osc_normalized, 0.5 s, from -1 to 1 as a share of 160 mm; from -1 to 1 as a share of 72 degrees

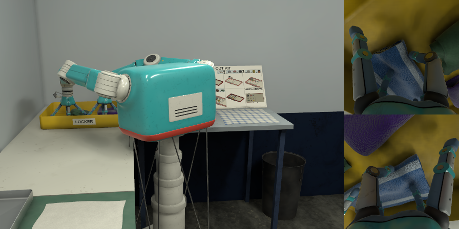R 549 39 38, 4 5 -100, -95 32 -3, 51, tips 0 -30 123, 94 0 110, 0 35 123, -90 0 114. L 661 208 38, 15 -2 -99, 94 -31 15, 50, tips 0 30 123, 90 0 114, 0 -34 123, -95 0 110. Base. Camera -1215 968 573, 75 -61 -26, -63 -78 0

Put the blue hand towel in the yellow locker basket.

[0.007, 0.000, 0.003, 0.000, 0.000, 0.000, 0.20, 0.000, 0.000, 0.000, 0.000, 0.000, 0.000, 0.000, -0.007, -0.001, 0.000, 0.000, 0.000, 0.005, -0.001, 0.000, 0.000, 0.000, 0.000, 0.20, 0.000, 0.000, 0.000, 0.000, 0.000, 0.000, 0.000, 0.022, -0.002, 0.000, 0.000, 0.000, 0.000, 0.000, 0.000]
